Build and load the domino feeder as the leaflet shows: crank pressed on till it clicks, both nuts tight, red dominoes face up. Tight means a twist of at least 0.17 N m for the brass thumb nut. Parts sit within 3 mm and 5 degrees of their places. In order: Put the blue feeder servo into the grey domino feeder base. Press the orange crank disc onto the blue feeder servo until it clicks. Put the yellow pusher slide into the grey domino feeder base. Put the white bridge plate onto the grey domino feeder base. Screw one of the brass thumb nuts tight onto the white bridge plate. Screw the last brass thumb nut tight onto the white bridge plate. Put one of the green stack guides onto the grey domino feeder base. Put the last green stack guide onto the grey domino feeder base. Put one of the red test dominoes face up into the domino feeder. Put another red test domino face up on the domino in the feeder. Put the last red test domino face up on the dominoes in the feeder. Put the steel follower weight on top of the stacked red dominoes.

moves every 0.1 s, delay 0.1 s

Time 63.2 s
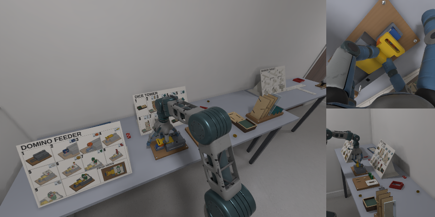C536 R501651379499600499462501593014t500483656i597500656m500517657r402500656e536565319

R500500500
hold
R499501499
R499502499
R499503500
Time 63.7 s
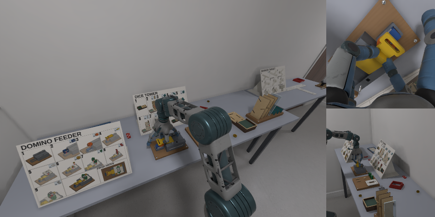C536 R501651379499600499462501593014t500484656i597500656m500517657r402500656e535565319

R499504500
R500504500
R500503499
R500503499
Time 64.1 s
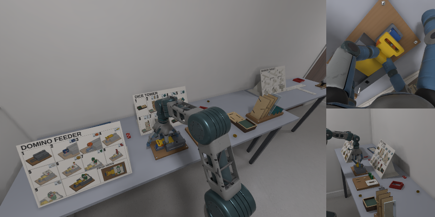C536 R501653379499600499462501592014t500484656i597500656m500517657r402500656e535565320

R499503500
R499503500
R500502500
hold
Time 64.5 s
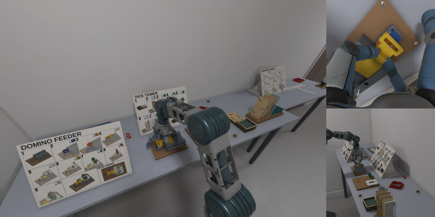C536 R500654378499600499462500593014t500484656i597500656m500517657r402500656e535566320

hold
Rt500509496m500485492
Rt500501500m500499500
Rt500498500m500502500
Rt500496500m500504500
Rt500496499m500504499
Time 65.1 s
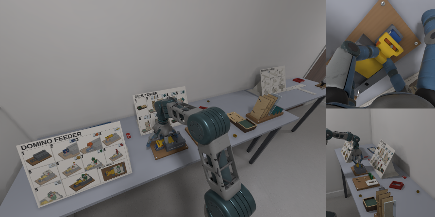C536 R500654378499600499462500592017t500483657i597500656m500519658r402500656e535566320

R500501500t500497500i502500499r498500499
Ri505500498r495500498
Rt500498501i513500493m500502501r485500491
R500493500t500498501i515500491r482500488
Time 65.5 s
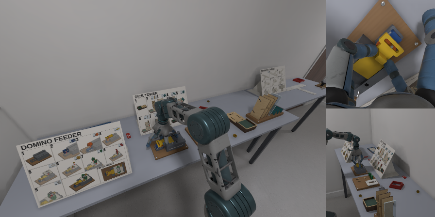C536 R500655378499600499462501593024t500479656i598500655m500522657r400500655e535566320

R500482500i515500491r484500489
R503472497500501500500t500499500i512500492r488500491
R506466492500502500500t500499500i510500492r492500494
R512470484500503499500i508500493
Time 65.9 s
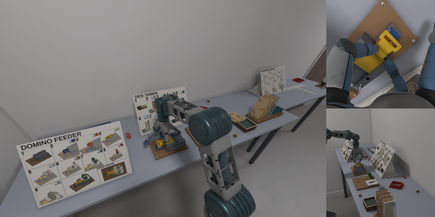C536 R501648378499600499463500593028t500477657i616500645m500524658r381500643e536564318

R518484475500503499500
R525497465500504500500r498500498
R532505455499506500500r499500499
R537508449499506500500
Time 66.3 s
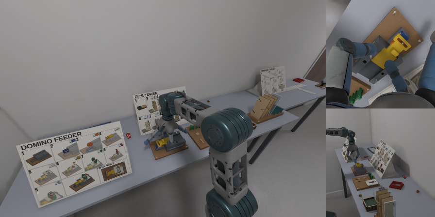C536 R508640368500600500467500594028t500476657i623500639m500524658r377500639e544558307

R538509447499506500500
R537509448499506500500
R535509451499505499500
R529509459499503499500
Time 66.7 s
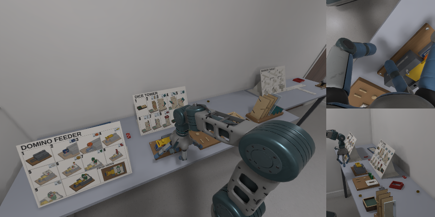C536 R524644346499600500476499597028t500476657i624500638m500524658r376500638e559554287

R521508471
R512506483
hold
R501500499
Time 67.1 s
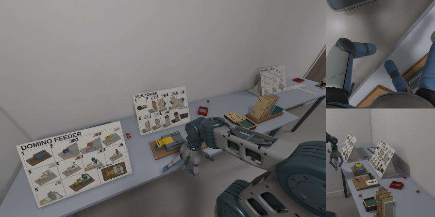C536 R533647332500600500479500598028t500476657i624500638m500524658r376500638e569554276

hold
R500500500
R500498500e502497503
R500492500e502491502
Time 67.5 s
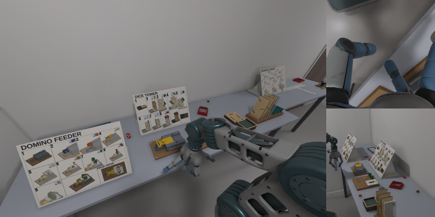C536 R534647332500600500479500598028t500476657i624500638m500524658r376500638e569554276

R500484500e501484501
R499477500e500480499
R500474500e501479498
R500476500e501479499
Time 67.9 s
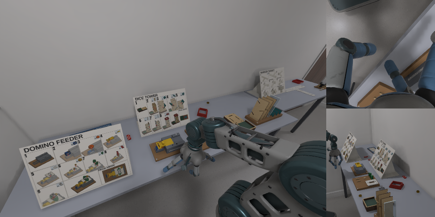C536 R534647332500600500479500598028t500476657i624500638m500524658r376500638e570554276

R500479500e500479500
R500479500e500479500
R500480500e500479500
R500482500e499479501
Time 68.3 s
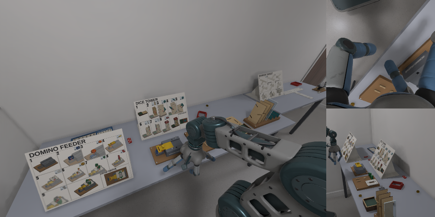C536 R534646332500600500479501598028t500476657i624500638m500524658r376500638e570554275

R500487500e498480502
R500494500e499488502
hold
hold
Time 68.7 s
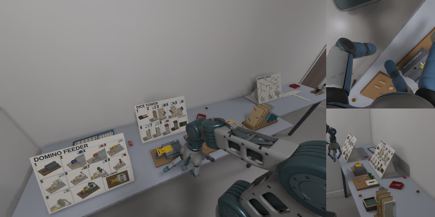C536 R534648332500600499479501598028t500476657i624500638m500524658r376500638e569554276

hold
hold
B501500499
B507500491
